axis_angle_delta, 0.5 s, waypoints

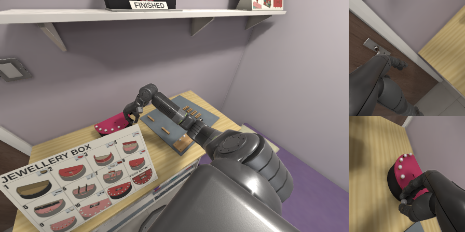R 539 -245 134, 3 2 -100, 78 63 4, 6, tips 16 35 124, 23 56 126, 7 56 125, -10 41 59, -22 41 54. L 658 377 280, -1 0 -100, -89 45 1, 96, tips 15 13 123, 23 -104 125, 6 -106 126, -10 -40 66, -21 -39 59. Base. Head -47 43. Camera 62 -60 628, 47 -54 -70, -73 -68 2

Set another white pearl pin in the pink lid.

right position: 6.8 3.6 -2.3; rotation: 0.17 -0.41 0.89 2.9; gripper: 0.0; thumb: 0.0 0.6 -0.2; index: -0.1 -0.3 -0.1; middle: 0.0 -0.3 -0.1; ring: 0.0 0.0 0.0; little: 0.0 0.0 0.0
left position: 0.0 0.1 0.0; thumb: 0.0 0.0 0.0; index: 0.0 -0.2 0.0; middle: 0.0 0.0 0.0; little: 0.0 0.0 0.0
base: 0.0 0.0 0.0
